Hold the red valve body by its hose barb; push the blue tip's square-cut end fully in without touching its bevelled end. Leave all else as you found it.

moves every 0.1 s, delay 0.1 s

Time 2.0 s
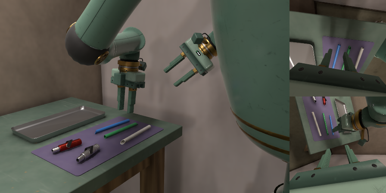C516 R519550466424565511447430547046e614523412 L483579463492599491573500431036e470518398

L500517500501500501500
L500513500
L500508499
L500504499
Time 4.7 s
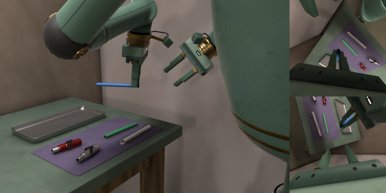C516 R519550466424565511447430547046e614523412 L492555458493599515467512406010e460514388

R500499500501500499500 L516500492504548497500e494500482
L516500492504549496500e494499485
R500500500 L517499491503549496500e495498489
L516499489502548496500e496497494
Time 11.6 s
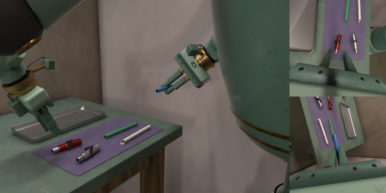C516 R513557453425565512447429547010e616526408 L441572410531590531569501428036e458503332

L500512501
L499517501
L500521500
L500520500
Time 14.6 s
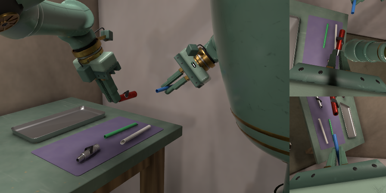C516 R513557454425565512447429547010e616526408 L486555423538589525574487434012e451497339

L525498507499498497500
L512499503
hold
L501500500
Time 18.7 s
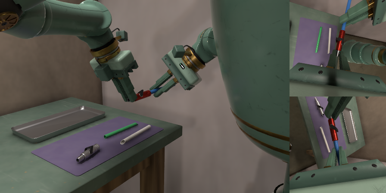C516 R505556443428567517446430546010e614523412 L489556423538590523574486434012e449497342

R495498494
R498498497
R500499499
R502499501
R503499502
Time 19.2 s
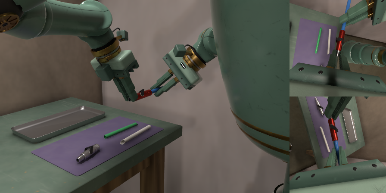C516 R506556444427567516446430546010e615523413 L490555424538589524574485435012e449497342

R503499503
hold
R502500502
hold
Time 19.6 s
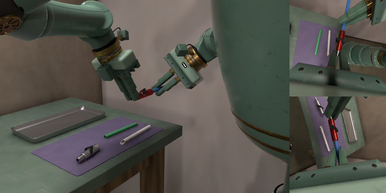C516 R506556445427566515446430546010e615523413 L490555425539589525574485435012e450498342

hold
R502499501500500500535
hold
hold
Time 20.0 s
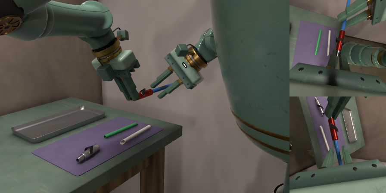C516 R507556445427566515446430546045e616523414 L490555425539589525574485435012e450498342

hold
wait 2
R506494499
R513488497
R518480496 L495499498
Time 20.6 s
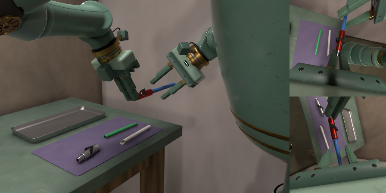C516 R509553444427566515446430546045e618523414 L490555425539589525574485435012e450498342

R519474496 L487500496500500501500e503500492
R515474497 L471506492502498502500e509502482
R508476498 L457512489503497504500e513503476
R502479499 L449521487503496505500e516507477
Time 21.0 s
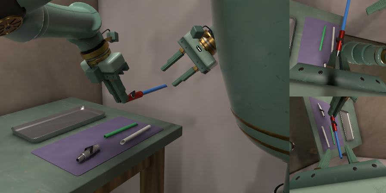C516 R516541443426566515446430546045e624523416 L475559421535589528577490436012e453498335

R500484500 L447530486503495506500
R500491500 L446534486504496506500
R500496500 L448535486503496506500
L455535487502497505500
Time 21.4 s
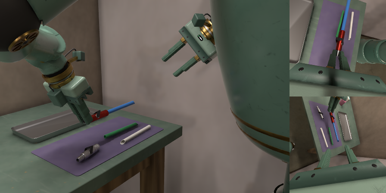C516 R516537443427566515446430546045e623522418 L455572415528590534580497441012e460503330

L466533490501498503500e510516506
L481525495
R501500500 L493516499
L499510500500500501500
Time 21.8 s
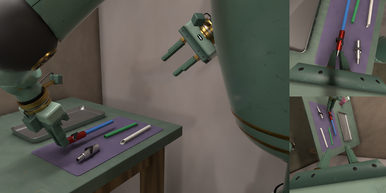C516 R516537443427566515446430546045e623521417 L445583412526590536581500442012e462509333

L500506500
L500503500
hold
hold
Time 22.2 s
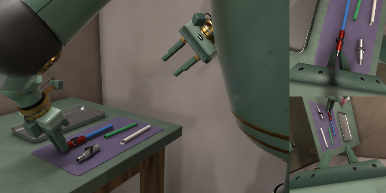C516 R516537443427566515446430546045e624521417 L445585412525590536581500442012e463510333

hold
L501499500500500500522
hold
hold
hold
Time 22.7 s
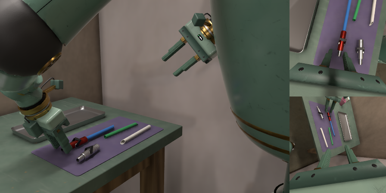C516 R516537443427566515446430546045e623521417 L445585412525590536581500442034e463510333

hold
hold
hold
hold
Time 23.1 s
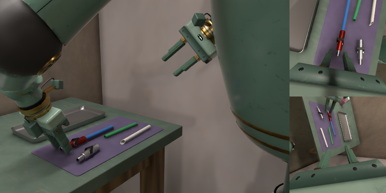C516 R516537443427566515446430546045e623521417 L445585412525590536581500442034e463510333

hold
L499491499
L498481497
L496470492
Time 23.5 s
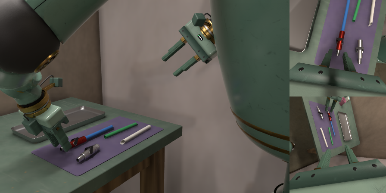C516 R516537443427566515446430546045e623521417 L445581412525590536582500442034e462507331

L493463488
L491460487
L491461487e500485486
L493468490e506498490
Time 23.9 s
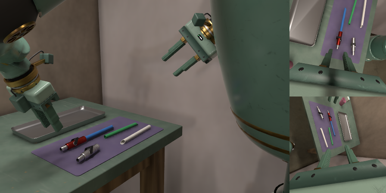C516 R516537443427566515446430546045e624521417 L441564406525590536581501442034e460498324

L494477492e506502494
L496488495e503501497
hold
hold
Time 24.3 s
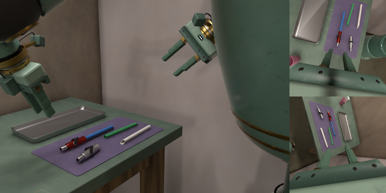C516 R516537443427566515446430546045e624521418 L439557404525590536581501442034e462498322

hold
L501499500
hold
hold
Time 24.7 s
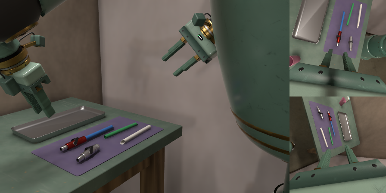C516 R516537443427566515446430546045e623521418 L440557404525590536581500442034e462498322

L500500500
hold
hold
hold
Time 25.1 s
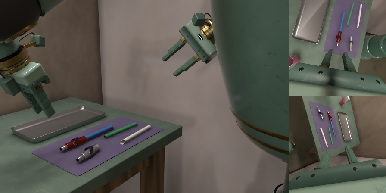C516 R516537443427566515446430546045e623521418 L440557404525590536581500442034e462498322

done
